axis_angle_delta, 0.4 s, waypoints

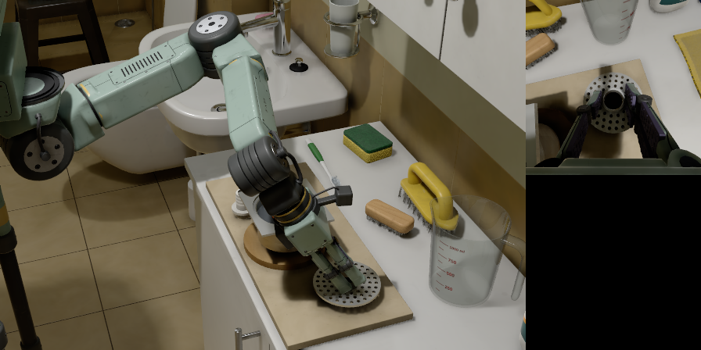R 701 -293 63, 55 -5 -83, -10 -99 0, 38. Camera 400 -1213 898, 15 81 -56, 98 -19 -1

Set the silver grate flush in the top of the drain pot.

position: -1.5 3.0 7.6; rotation: -0.01 0.01 -1.00 4.9; gripper: 3.2
